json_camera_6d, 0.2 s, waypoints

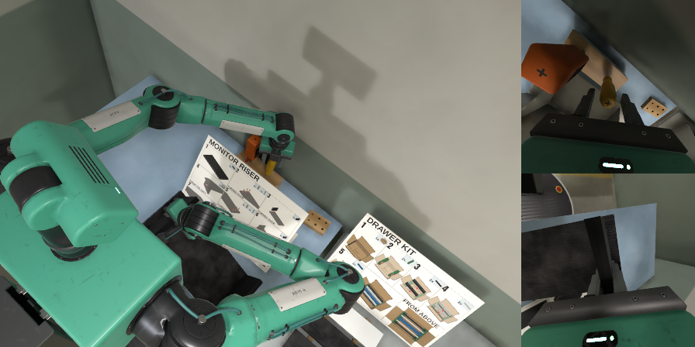R -257 127 1170, -54 4 84, -54 -78 -31, 16. L 41 -41 1415, -14 49 86, 97 22 3, 50. Base. Camera 1378, 14 -48 -86
{"right": {"position": [-0.257, 0.127, 1.170], "rotation": [-0.644, 0.621, -0.447, -0.541, -0.782, -0.308], "gripper": 0.016}, "left": {"position": [0.041, -0.041, 1.415], "rotation": [0.181, -0.845, 0.504, 0.974, 0.225, 0.026], "gripper": 0.050}, "base": [0.000, 0.000, 0.000]}

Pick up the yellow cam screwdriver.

{"right": {"position": [-0.258, 0.126, 1.169], "rotation": [-0.644, 0.621, -0.447, -0.528, -0.783, -0.328], "gripper": 0.000}, "left": {"position": [0.039, -0.034, 1.429], "rotation": [0.182, -0.846, 0.501, 0.974, 0.224, 0.025], "gripper": 0.050}, "base": [0.000, 0.000, 0.000]}
